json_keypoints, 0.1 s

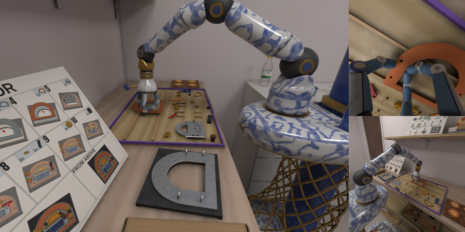R 619 -91 15, 1 12 -99, 2 -99 -12, 17, tips 0 -33 134, 6 5 133, -7 5 133. Base. Camera 451 669 348, 5 -90 -42, -100 -6 1
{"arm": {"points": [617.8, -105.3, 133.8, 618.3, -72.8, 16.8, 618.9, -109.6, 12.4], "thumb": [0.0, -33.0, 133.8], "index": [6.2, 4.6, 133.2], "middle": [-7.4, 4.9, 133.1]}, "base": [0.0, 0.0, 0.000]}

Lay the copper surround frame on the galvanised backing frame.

{"arm": {"points": [617.7, -103.0, 141.5, 618.6, -80.5, 23.1, 619.0, -102.4, 21.0], "thumb": [0.0, -28.5, 132.2], "index": [1.1, 1.1, 129.1], "middle": [-3.3, 1.3, 129.2]}, "base": [0.0, 0.1, 0.000]}
